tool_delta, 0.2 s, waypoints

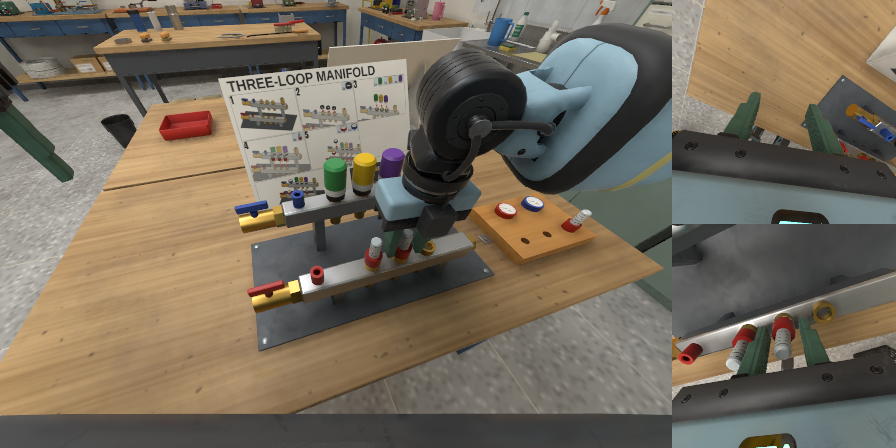R 106 286 205, -1 100 0, 98 1 20, 36. L -329 143 188, 0 100 0, 82 0 57, 56. Base. Head 0 49. Camera 406, 0 75 66, 100 0 0

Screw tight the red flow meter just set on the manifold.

R500500500500500500483 L500500500 B500500500
